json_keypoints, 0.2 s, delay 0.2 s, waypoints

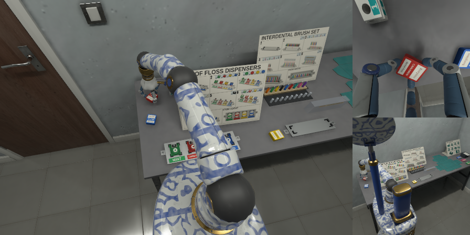R 672 164 35, 1 0 -100, -71 71 -1, 52, tips 0 -33 146, 31 18 146, -29 16 146. Base. Head -10 57. Camera 10 139 798, 54 -10 -84, -17 -98 0
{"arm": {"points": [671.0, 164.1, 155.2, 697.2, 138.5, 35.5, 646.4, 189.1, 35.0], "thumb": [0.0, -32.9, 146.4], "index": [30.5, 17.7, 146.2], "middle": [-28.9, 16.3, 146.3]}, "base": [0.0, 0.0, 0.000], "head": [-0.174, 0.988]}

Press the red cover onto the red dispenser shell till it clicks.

{"arm": {"points": [653.3, 160.3, 182.9, 671.8, 138.0, 63.1, 636.1, 181.9, 62.7], "thumb": [0.0, -25.1, 144.5], "index": [19.4, 12.0, 143.4], "middle": [-17.4, 10.7, 142.7]}, "base": [-0.2, 0.2, 0.000]}
